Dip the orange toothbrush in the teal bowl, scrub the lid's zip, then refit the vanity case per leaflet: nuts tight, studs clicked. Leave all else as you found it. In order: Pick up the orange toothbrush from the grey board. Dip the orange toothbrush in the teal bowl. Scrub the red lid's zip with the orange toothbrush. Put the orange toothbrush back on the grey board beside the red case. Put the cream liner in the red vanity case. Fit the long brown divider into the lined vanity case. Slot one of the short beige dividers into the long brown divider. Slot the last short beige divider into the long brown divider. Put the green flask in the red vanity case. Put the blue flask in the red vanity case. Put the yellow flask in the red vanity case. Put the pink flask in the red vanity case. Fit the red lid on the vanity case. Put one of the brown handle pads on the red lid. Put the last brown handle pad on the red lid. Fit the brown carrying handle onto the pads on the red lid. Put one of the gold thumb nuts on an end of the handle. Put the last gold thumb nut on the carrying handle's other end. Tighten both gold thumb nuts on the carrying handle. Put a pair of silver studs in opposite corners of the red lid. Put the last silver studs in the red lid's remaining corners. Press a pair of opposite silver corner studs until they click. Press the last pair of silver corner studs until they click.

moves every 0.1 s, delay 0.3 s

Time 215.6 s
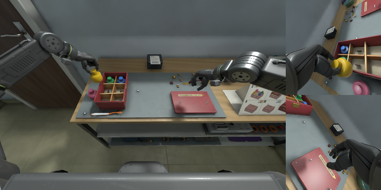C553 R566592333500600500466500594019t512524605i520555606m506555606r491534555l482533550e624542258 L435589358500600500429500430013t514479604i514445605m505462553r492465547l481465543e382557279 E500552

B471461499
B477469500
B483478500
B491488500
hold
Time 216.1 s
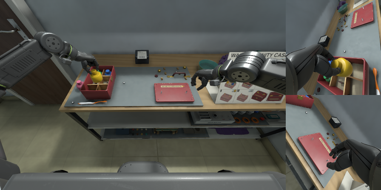C553 R566592333500600501466499594019t512524605i520555606m506555606r491534555l482533550e624542259 L435589358499600500429500430013t514479604i514445605m505462553r492465547l481465543e383558279 E500552

hold
hold
hold
hold
hold
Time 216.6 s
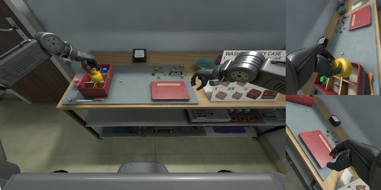C553 R566592333500600500466500594019t512524605i520555606m506555606r491534555l482533550e627542257 L435589358500600500429500430013t514479604i514445605m505462553r492465547l481465543e386557277 E500552

hold
hold
hold
hold
L498504498
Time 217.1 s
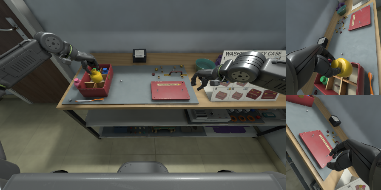C553 R566592333500600500466500594019t512524605i520555606m506555606r491534555l482533550e626542257 L435589358500600500429500430013t514479604i514445605m505462553r492465547l481465543e385557277 E500552

L496509498
L495513499500499500500
L495512499
L497509499
hold
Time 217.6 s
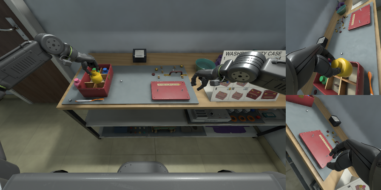C553 R566592333500600500466500594019t512524605i520555606m506555606r491534555l482533550e626542257 L434591358500600500429500430013t514479604i514445605m505462553r492465547l481465543e385558276 E500552

hold
hold
hold
L500507500500500502500
L501516500500500503500
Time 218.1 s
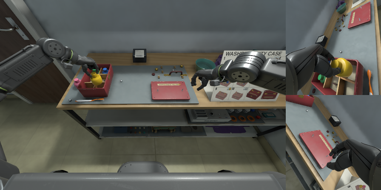C553 R566592333500600500466500594019t512524605i520555606m506555606r491534555l482533550e626542257 L433594358500600500430500429013t514479604i514445605m505462553r492465547l481465543e385559276 E500552

L501526500
L501531500
L500534499
L500535499
L500531499
